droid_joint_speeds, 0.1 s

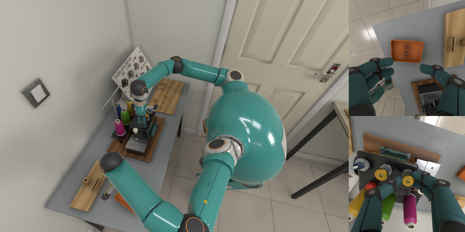R joints 126 26 -72 77 98 -96 -32, 494 87 184, 0 0 -100, -36 93 0, 19, tips 0 -18 146, 12 18 146, -12 18 147. L joints 86 111 -55 112 -73 86 15, 422 433 170, 1 1 -100, 98 -21 0, 50, tips 0 34 131, 12 -33 132, -12 -33 132. Torso joints 368. Base. Camera 179 618 918, 17 -64 -75, -95 -30 4

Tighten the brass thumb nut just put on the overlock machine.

[0.00, 0.02, -0.01, 0.04, 0.02, 0.01, 1.94, 0.98, 0.000, -0.030, -0.009, 0.000, 0.043, 0.001, 0.000, -0.014, 0.002, 0.00, 0.00, 0.00, 0.00, 0.00, -0.01, 0.00, 0.61, 0.000, 0.000, 0.000, 0.000, 0.000, 0.000, 0.000, 0.000, 0.000, 0.001, 0.000, 0.000, 0.00]
